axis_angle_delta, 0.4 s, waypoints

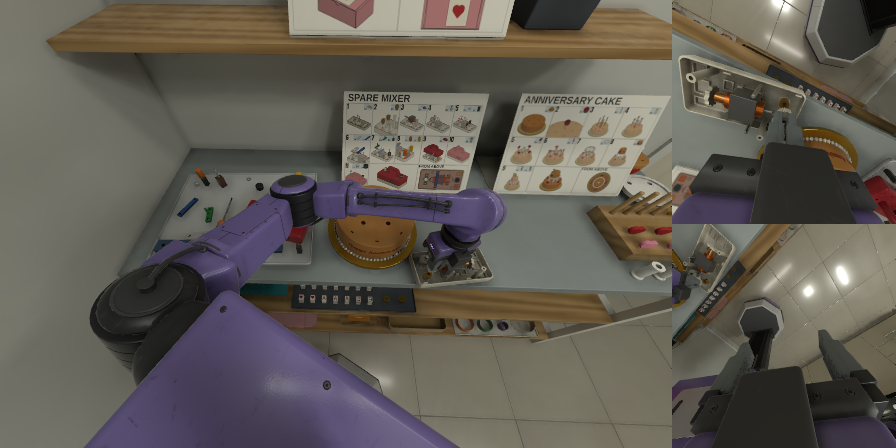R 341 -320 375, 0 0 -100, 0 -100 0, 94. L 460 -38 82, 0 0 -100, -70 71 0, 7. Base. Head 31 55. Camera 112 37 623, 49 29 -82, 52 -86 0

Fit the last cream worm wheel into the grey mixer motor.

right position: 0.0 0.0 0.0
left position: -0.2 -0.2 -1.3; gripper: 0.0
base: 0.0 0.0 0.1
head: -0.1 0.0
